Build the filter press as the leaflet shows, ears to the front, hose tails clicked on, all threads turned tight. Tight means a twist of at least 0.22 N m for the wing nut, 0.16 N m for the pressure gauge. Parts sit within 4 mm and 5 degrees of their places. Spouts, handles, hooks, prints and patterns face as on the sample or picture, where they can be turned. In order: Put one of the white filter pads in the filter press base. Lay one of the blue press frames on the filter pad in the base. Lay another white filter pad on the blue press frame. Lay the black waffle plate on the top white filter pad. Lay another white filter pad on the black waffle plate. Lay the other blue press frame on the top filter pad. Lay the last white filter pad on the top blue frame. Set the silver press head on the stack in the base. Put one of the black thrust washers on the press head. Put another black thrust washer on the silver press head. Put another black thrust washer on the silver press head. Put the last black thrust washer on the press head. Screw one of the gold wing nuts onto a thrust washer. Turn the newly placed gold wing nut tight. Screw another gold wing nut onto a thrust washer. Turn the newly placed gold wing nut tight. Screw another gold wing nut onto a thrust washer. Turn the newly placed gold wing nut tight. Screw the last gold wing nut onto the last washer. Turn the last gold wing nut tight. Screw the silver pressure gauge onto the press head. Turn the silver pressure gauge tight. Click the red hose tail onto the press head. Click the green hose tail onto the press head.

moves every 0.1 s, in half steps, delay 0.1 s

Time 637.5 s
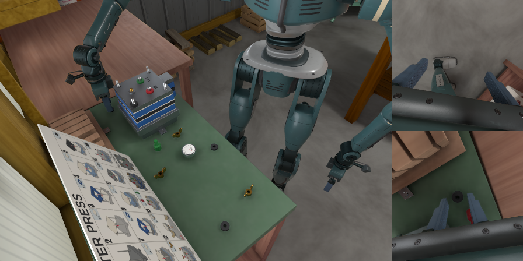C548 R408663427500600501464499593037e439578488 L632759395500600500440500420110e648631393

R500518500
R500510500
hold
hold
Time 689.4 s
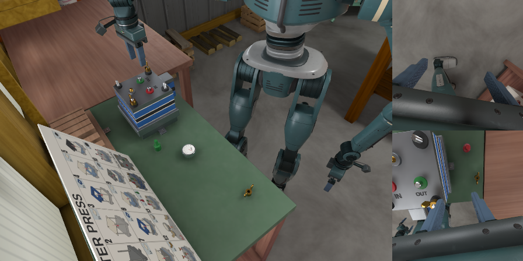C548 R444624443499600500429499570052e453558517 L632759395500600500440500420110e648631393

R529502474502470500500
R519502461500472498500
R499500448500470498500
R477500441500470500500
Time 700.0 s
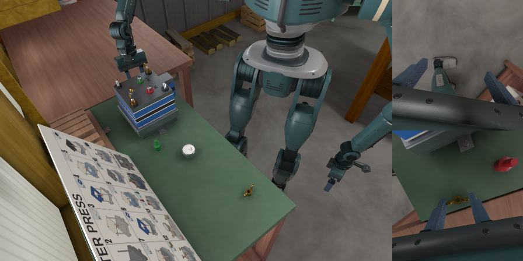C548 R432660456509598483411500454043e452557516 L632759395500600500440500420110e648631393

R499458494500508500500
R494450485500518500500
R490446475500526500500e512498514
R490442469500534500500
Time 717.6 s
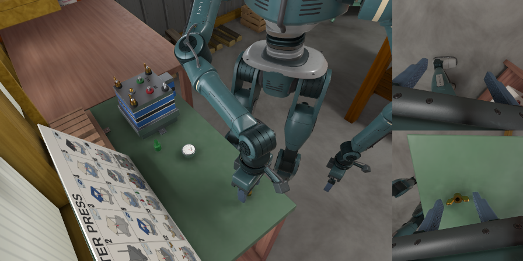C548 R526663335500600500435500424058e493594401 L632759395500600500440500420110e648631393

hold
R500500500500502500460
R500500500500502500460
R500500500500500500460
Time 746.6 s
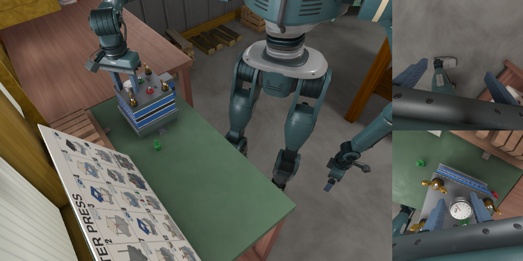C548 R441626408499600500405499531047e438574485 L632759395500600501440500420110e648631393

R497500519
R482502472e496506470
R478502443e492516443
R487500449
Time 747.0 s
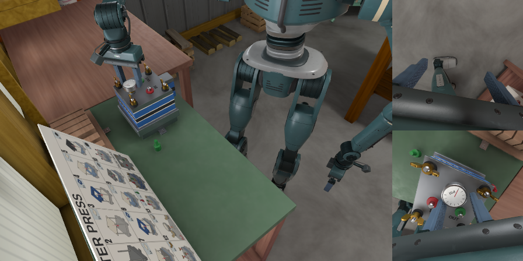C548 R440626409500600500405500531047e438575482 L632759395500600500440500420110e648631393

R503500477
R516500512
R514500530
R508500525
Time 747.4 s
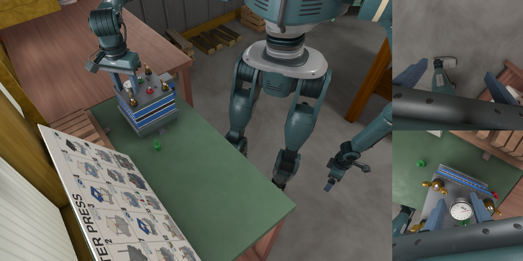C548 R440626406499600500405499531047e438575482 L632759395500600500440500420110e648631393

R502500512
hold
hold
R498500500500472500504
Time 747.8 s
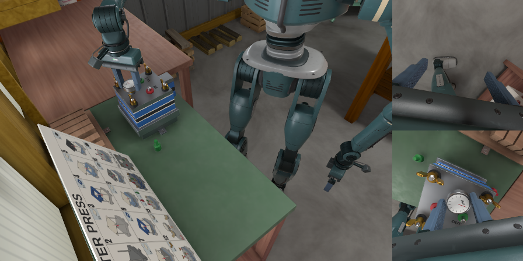C548 R441626408499600500405499531047e438574483 L632759395500600500440500420110e648631393

R500500500500448500460
R500500500500458500460
R502500500500482500460
R502500500500496500490
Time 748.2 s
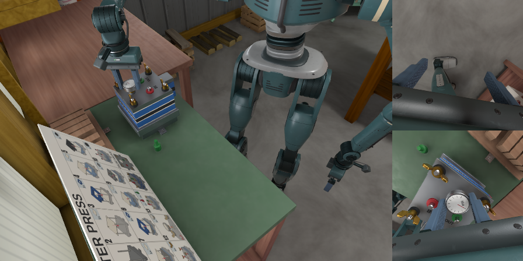C548 R441626408499600500400499506043e438574483 L632759395500600500440500420110e648631393

R502500500500508498490
R502500500500544498490
R502500500500582500500
R502500500500602500500
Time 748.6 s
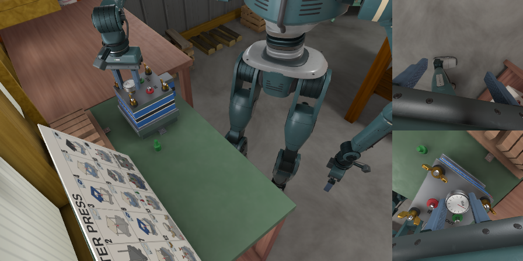C548 R441626408499600500403499525043e438574483 L632759395500600500440500420110e648631393

R502500500500606498500
R502500500500608498500
R500500500500608500500
R500500500500606500500
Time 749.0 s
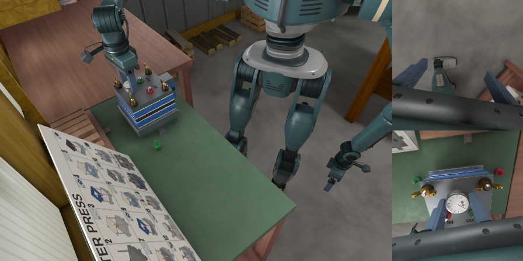C548 R441626408499600501448499585043e438575483 L632759395500600500440500420110e648631393

R500500500500606500500
R500500500500606500500e499494504
R500500500498608500500
R500500500498608500500
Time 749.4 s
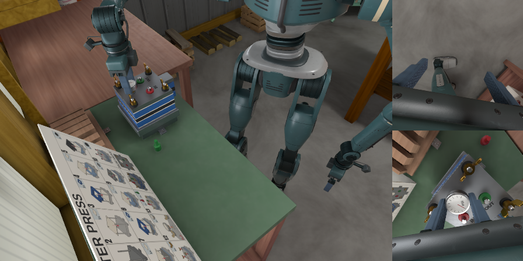C548 R441626408500600501522499598043e438575483 L632759395500600500440500420110e648631393

R500500500498602500500
R500500500498584500500
R500500500498558500500
R500500500500532500500
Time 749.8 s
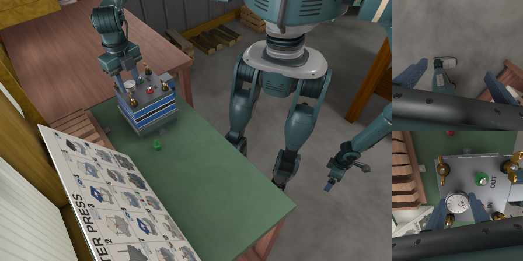C548 R441626408500600501577500564043e438575483 L632759395500600500440500420110e649631393

hold
hold
R500500500498506500500
R500500500498508500500
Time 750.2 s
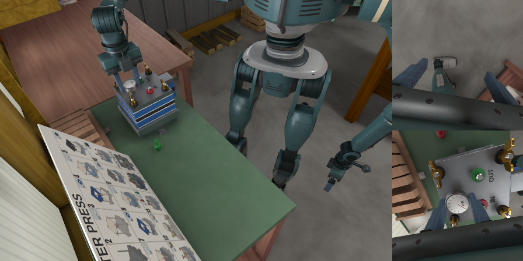C548 R441626408500600501582500557043e438575483 L632759395500600500440500420110e649631393

hold
hold
R500500500500506500500
R500500500500508500500
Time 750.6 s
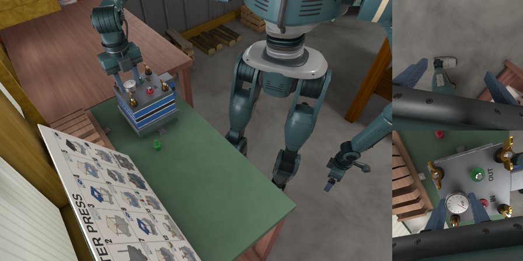C548 R441626408500600501584500555043e438575483 L632759395500600500440500420110e649631393

hold
hold
R500500500500506500500
R500500500500508500500
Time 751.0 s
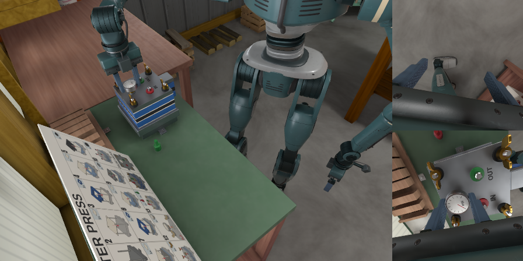C548 R441626408500600501585500553043e438575483 L632759395500600500440500420110e649631393

hold
hold
R500500500500504500510
hold
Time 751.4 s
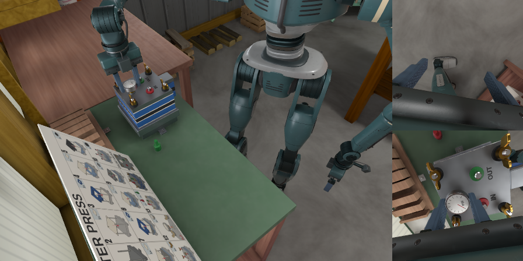C548 R441626408500600501586500551044e438575483 L632759395500600500440500420110e649631393

hold
hold
R500498500
R500492500
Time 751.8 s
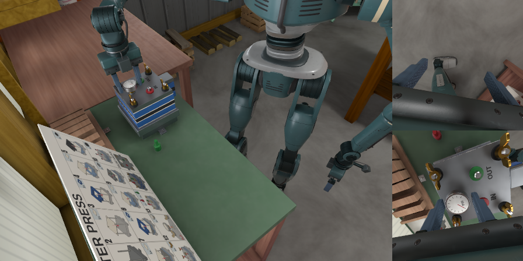C548 R441626409500600501587499550053e438575483 L632759395500600500440500420110e649631393

R500482500
R499472504500496500500
R493464511500490500472
R481468525500482500500
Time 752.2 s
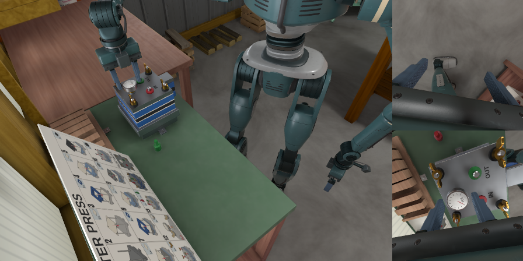C548 R440621409500600500585500553049e438574484 L632759395500600500440500420110e649631393

R469478541500476500500
R461490554500470500500
R454500561500468500500
R447514566500468500500
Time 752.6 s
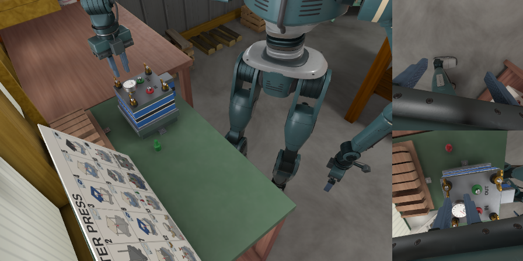C548 R432618420500600501573500569025e440569494 L632759395500600500440500420110e649631393

R445526566500468500500
R448540560500470500500
R454556549500472500500
R466574533500476502500
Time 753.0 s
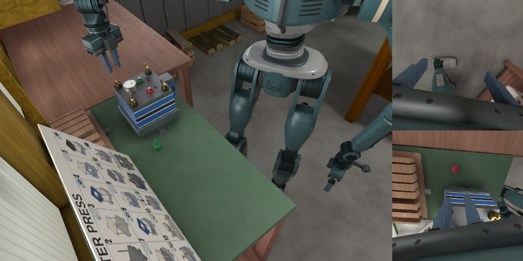C548 R422626433500600500556499583025e444564504 L632759395500600500440500420110e649631393

R476586518500478502500
R485588508500482500500
R490580503500486500500
R494562503500490500500
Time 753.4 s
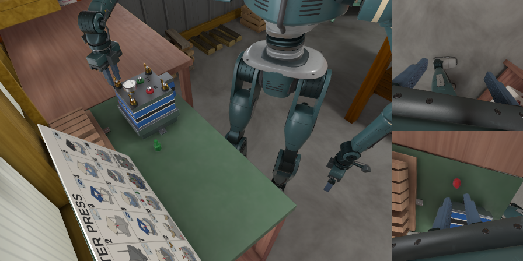C548 R418644435500600501544499590025e443566502 L632759395500600500440500420110e649631393

R494544501500494502500
R498526500
R500512500
hold
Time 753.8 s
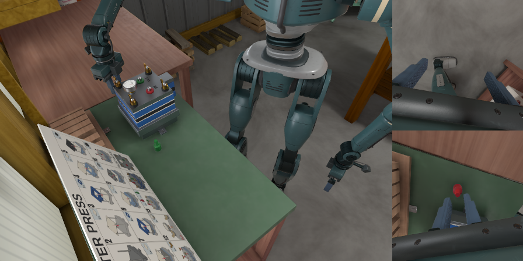C548 R417650436499600501541499591025e443568501 L632759395500600500440500420110e649631393

R500502500500498500500
hold
R500500500
hold
R500502500
R500508500
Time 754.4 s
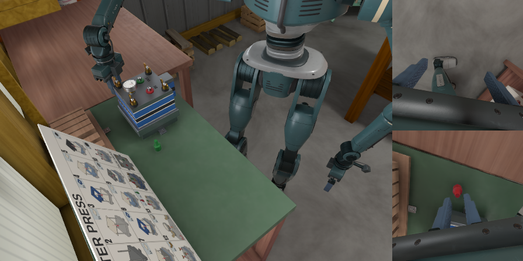C548 R417650436499600501541499591025e443568501 L632759395500600500440500420110e649631393

R500516500
R500522500
R500528500
R500530500
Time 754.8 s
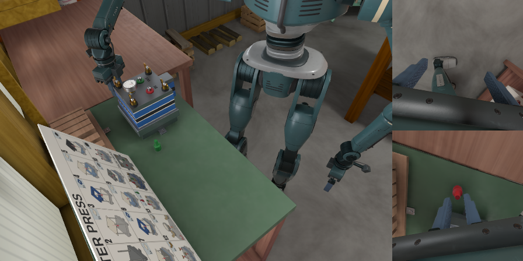C548 R417654436499600501541499591025e442569500 L632759395500600500440500420110e649631393

R500526498
R500522500
R500514500
R500506500
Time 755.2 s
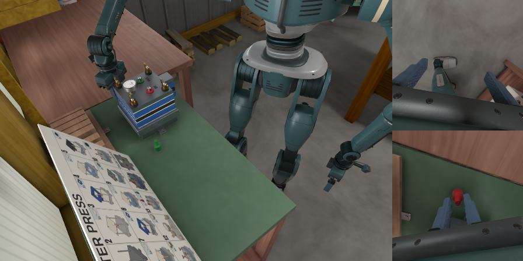C548 R417659436499600501541499591025e442571498 L632759395500600500440500420110e649631393

hold
R500500500500500500476
hold
hold
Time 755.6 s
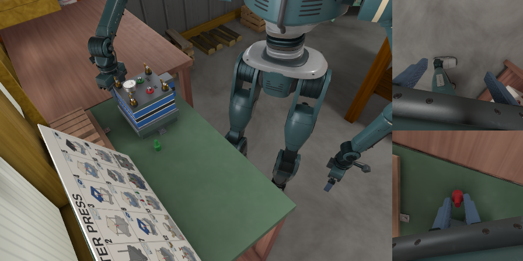C548 R417660436499600501541499591015e442571498 L632759395500600500440500420110e649631393

hold
hold
R500494500
R500484500
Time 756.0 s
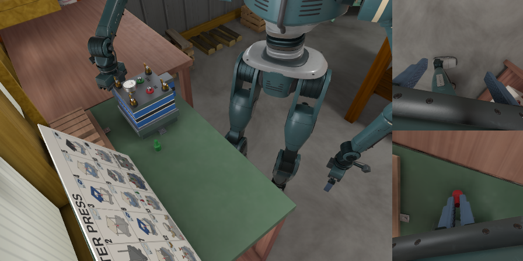C548 R417659436499600501541499591011e442571498 L632759395500600500440500420110e649631393

R502466502
R506450501500498500500
R517430504500496500500
R527414506500492500500
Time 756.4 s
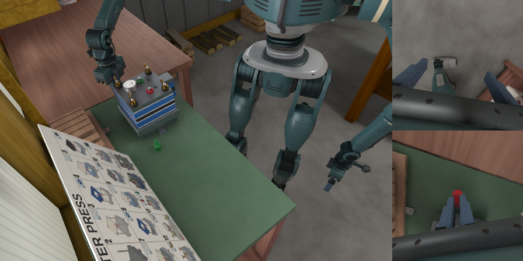C548 R419649436499600501539499592011e443567502 L632759395500600500440500420110e649631393

R531402508500490500500
R535400507500488498500
R537400505500488498500
R541404502500488498500
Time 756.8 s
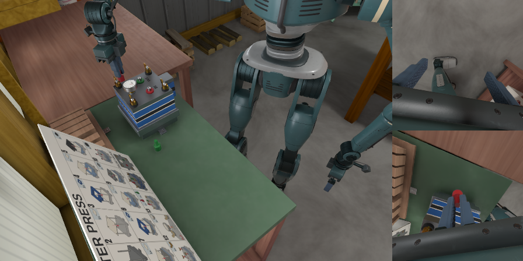C548 R426628437499600500532500595011e446560508 L632759395500600500440500420110e649631393

R547412491502484500500
R553420476502478500500
R561432459500472498500
R565442446500468498500
